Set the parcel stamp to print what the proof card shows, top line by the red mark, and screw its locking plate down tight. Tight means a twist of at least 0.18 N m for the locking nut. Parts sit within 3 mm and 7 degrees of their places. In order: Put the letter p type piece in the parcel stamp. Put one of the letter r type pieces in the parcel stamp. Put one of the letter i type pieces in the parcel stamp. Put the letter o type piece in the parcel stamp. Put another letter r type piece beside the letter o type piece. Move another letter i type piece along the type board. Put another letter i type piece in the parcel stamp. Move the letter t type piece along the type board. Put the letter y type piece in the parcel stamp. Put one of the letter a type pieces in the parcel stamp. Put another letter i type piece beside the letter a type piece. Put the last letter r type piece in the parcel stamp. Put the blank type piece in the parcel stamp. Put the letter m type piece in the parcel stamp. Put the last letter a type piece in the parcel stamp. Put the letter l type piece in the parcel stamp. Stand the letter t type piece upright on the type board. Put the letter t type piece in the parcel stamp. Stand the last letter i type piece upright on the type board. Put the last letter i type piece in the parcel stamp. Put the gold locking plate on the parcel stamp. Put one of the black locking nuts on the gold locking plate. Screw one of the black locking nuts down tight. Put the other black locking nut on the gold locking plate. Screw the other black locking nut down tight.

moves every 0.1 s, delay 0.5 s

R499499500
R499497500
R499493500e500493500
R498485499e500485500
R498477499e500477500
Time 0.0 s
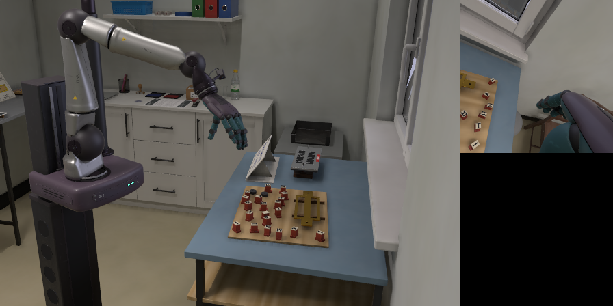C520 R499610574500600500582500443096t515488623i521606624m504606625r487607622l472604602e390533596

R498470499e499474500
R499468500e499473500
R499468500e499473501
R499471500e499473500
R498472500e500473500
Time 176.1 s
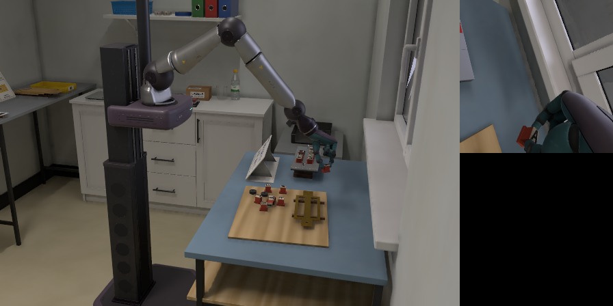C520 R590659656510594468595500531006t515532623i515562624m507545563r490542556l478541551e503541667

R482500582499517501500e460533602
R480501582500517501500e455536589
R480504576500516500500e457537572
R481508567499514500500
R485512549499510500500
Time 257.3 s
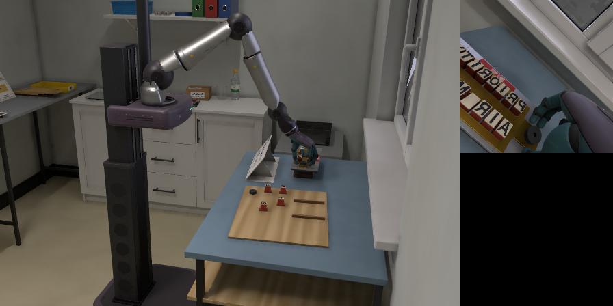C520 R575671692500600499600500494035t515521624i524572625m507572625r490541565l479539559e507540695

R498500498501477501500
R498500498501477501500
R499500498500477500500
R499500499500476500500
R499500499500473500500
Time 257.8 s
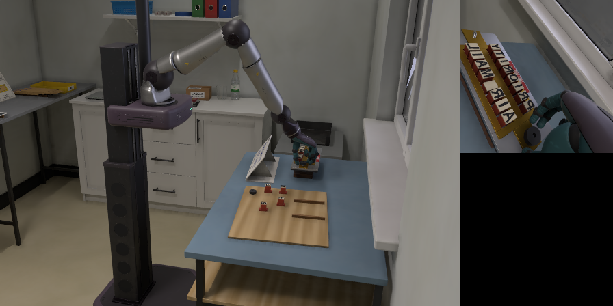C520 R575670692500600499594500535035t515521624i524572625m507572625r490541565l479539559e504546661

R499499499501469500500
R499499499501459500500e492559474
R500499499501450500500
R500500500501440500500
R499500501501434501500
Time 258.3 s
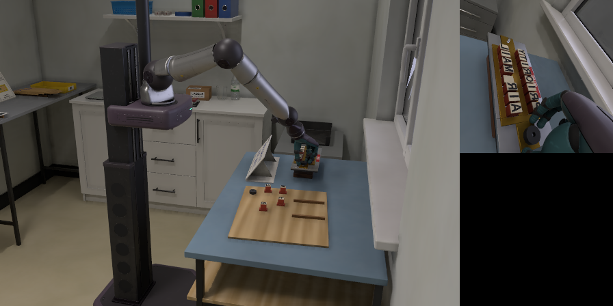C520 R575671692500600499576501565035t515521624i524572625m507572625r490541565l479539559e497561639

R498501502500432501500
R498500503500433501500
R498499503500437501500
R498498503500442501500
R498498503500460501500
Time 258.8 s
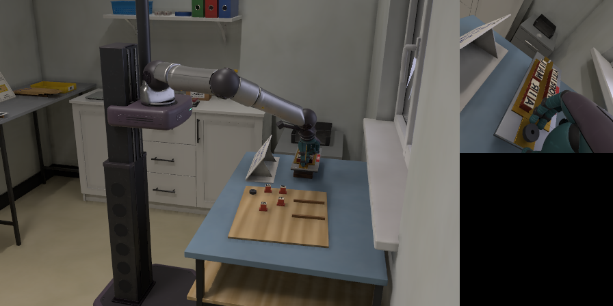C520 R576670691501600499522500598034t515521624i524572625m506570625r490541565l479539559e496581634

hold
R498499501499493500500
hold
R499499500
hold
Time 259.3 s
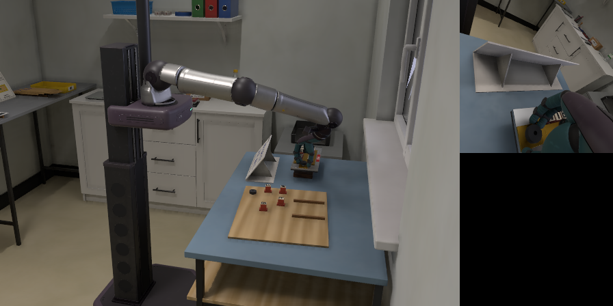C520 R576671691500600501431499573035t515521624i524572625m507572625r490541565l479539559e514593662

Rt500512500i500488500m500488500
hold
R498500500t500512500i500489500m500489500
Rt500501499i499500499m500501499
R499501499500508500500t501508497i499497498m499498497r500500498l500500498
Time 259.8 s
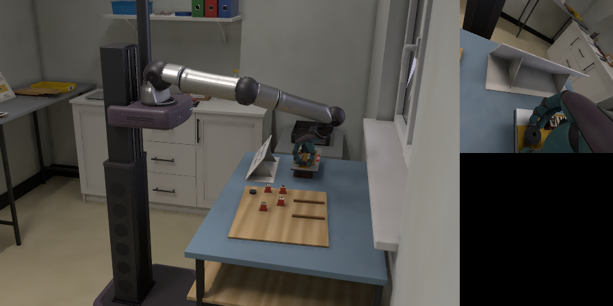C520 R576671692500600500427500568035t515521624i524572625m507572625r490541565l479539559e515594665

R499501499500523500500t502515494i498494497m499495496r500500497e489497472
R499500499500538500500t502515495i499492497m499493497l501500497
R498499499500548500500t502516495i498490497m500492497r500500497
R498499500500553500500i498489497r500500497l501501498e466487441
R498499500500557499500l500500498
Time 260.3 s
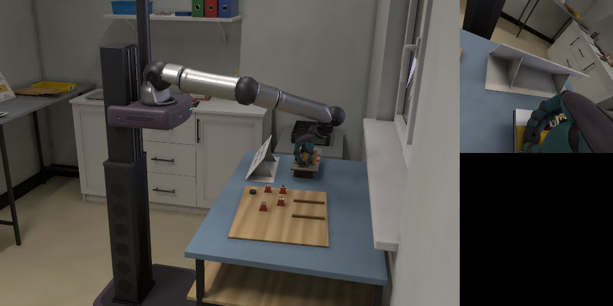C520 R576671692500600500427500568021t515529625i524565626m507565626r490541565l479539559e515593665

R498499500501560499500m500492498r500500497l500500498
R498499500501561499500
R498499500501558499500t501516495r500501497l500501498
R498499500501552499500
R499499500501545499500
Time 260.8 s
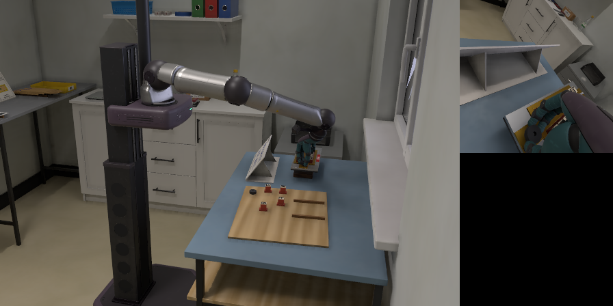C520 R576671691499600499486501599018t515531624i524564625m506564624r490541560l479540555e504588643

R499499500501537499500i499491497r500501499l500501498
R499499500500531499500
R499499500500526500500
R499499500500524500500t503517495r499501499
R499499500500522500500
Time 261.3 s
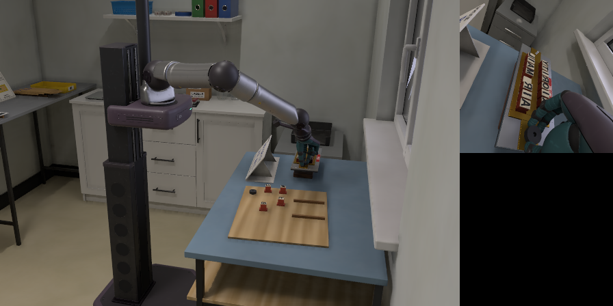C520 R575671692499600499558501582018t514530624i524564625m506563625r490541557l478541553e495575633

R499499500499522500500
R499499500499521500500
R499499500499521500500
R499499500500522500500
R499499500500522500500
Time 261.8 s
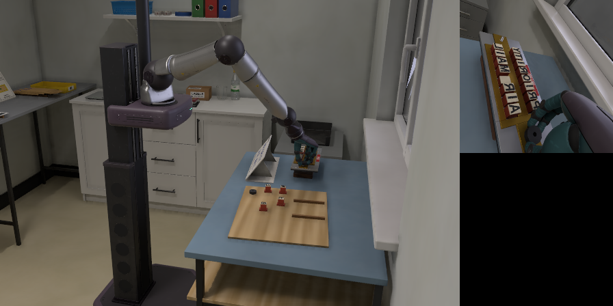C520 R575671692500600501588500547018t514530624i525563625m506563625r490543556l478542551e501552650

R499499500499522500500t505517495
R499499500499522500500
R499499500499523500500
R499499500499523500500
R499499500499522500500
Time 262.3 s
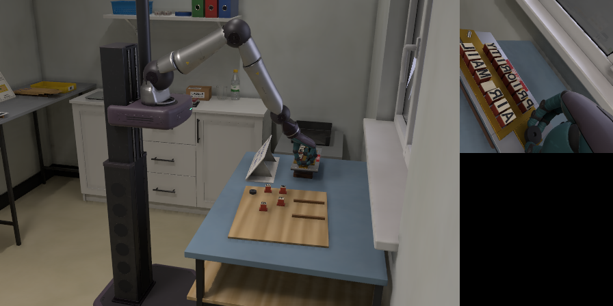C520 R575671692500600501598500520018t514530624i525563625m506563625r490543556l478542551e505544669

R499499500500521500500
R499499500500520500500
R499499500500520500500
R499499500499519500500
R499499500499519500500
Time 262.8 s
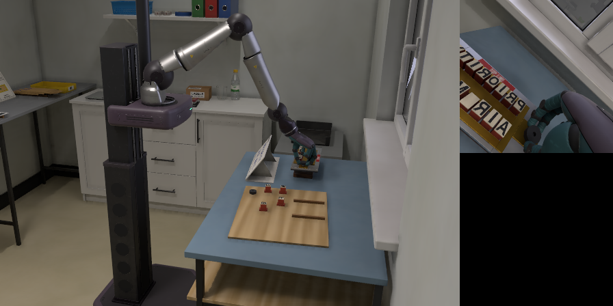C520 R575671692500600500599500486018t516530624i525564625m506563625r490543556l478542551e508540694

R499499500499518500500
R499499500500518500500
R499499500500518500500
R499499500500518500500t501517494
R499499500499519500500
